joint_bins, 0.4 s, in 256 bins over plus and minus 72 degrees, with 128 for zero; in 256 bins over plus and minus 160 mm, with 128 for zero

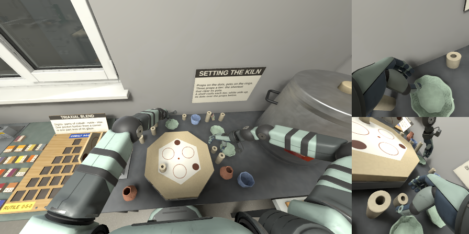R joints 106 67 43 104 21 -17 -91, 438 -263 66, -18 18 -97, 71 71 0, 61, tips 12 2 104, 18 76 105, 3 76 105, -10 77 103. L joints 94 -15 6 45 5 -7 32, 693 4 53, 6 -37 -93, -97 -24 3, 30, tips 12 -18 104, 18 -60 105, 3 -61 105, -10 -61 102. Torso joints 729. Base. Head -4 49. Camera 133 -8 699, 66 -5 -75, -7 -100 0

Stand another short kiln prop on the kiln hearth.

119 124 127 123 119 129 127 96 128 140 128 128 116 128 128 117 128 128 117 128 128 128 128 128 128 128 128 96 128 128 128 128 128 128 128 128 128 128 128 128 128 128 128 128 128 128
